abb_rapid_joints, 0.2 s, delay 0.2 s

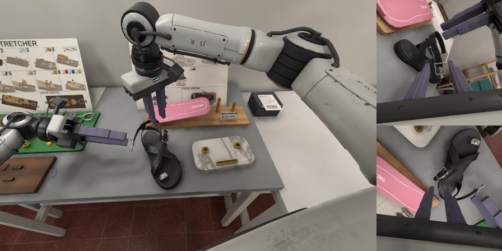R joints 90 16 -81 82 -94 96 -139, 509 -40 144, 7 2 -100, -42 91 -1, 25. L joints 55 37 -59 67 -43 83 -21, 477 77 113, -28 -92 -26, -38 -14 91, 45. Torso joints 384. Head -18 48. Camera 145 -25 492, 64 -21 -74, -31 -95 0
T_ROB_R: MoveAbsJ [90.4,16.2,-80.8,82.4,-94.0,96.5,-139.0], vmax, fine, tool0;
T_ROB_R: g_MoveTo 25.4;
T_ROB_L: MoveAbsJ [55.3,37.2,-59.2,66.5,-42.8,83.4,-21.1], vmax, fine, tool0;
T_ROB_L: g_MoveTo 45.0;
Set_torso [384.4];
Set_head [-18.1,48.0];

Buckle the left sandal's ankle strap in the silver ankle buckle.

T_ROB_R: MoveAbsJ [88.3,16.3,-82.2,82.8,-96.0,94.2,-138.8], vmax, fine, tool0;
T_ROB_L: MoveAbsJ [54.1,36.3,-59.7,69.4,-43.7,79.9,-20.1], vmax, fine, tool0;
